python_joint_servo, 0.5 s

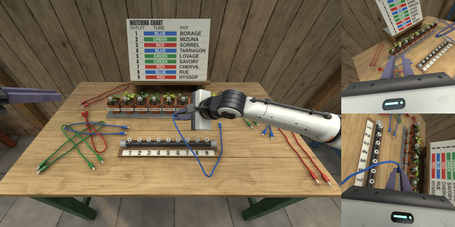R joints 69 39 -82 107 51 -49 -23, 558 -32 150, 52 48 -71, 82 -3 58, 13. L joints 82 96 -82 110 116 -38 -31, 515 381 290, 69 -45 -56, -55 -84 0, 24. Torso joints 405. Base. Head 0 45. Camera 151 0 576, 70 0 -71, 0 -100 0
right.servo_j([1.206, 0.687, -1.429, 1.866, 0.890, -0.863, -0.394])
right.gripper.move(0.013)
left.servo_j([1.439, 1.668, -1.432, 1.916, 2.030, -0.672, -0.548])
left.gripper.move(0.024)
torso.move(0.405)
base.move(0.000, 0.000, 0.000)
head.move(0.001, 0.792)

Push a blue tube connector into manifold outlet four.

right.servo_j([1.057, 0.527, -1.276, 1.937, 0.736, -1.071, 0.388])
right.gripper.move(0.000)
left.servo_j([1.442, 1.668, -1.428, 1.916, 2.029, -0.676, -0.545])
torso.move(0.403)
